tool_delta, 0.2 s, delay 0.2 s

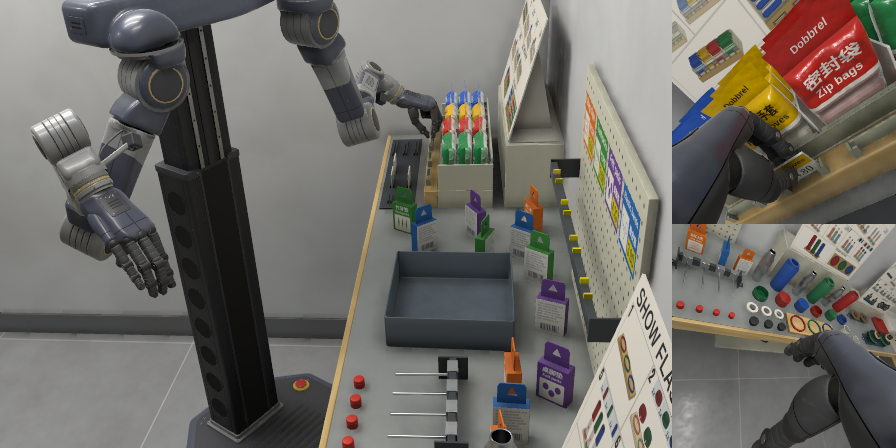R -351 600 995, 0 100 -1, 76 0 -64, 96, tips 15 -12 123, 21 106 124, 4 106 125, -13 107 122, -28 104 102. L 196 814 1985, 27 96 0, -96 27 10, 0, tips 15 -39 124, 24 -52 125, 7 -53 125, -10 -43 56, -22 -41 51. Base. Camera 1708, -4 48 88, 100 9 0

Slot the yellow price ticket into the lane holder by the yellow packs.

R500500500500500500500t500500500 L501501510494500500500t501488496i498507497m499505497r500500500l501501501 B500500500
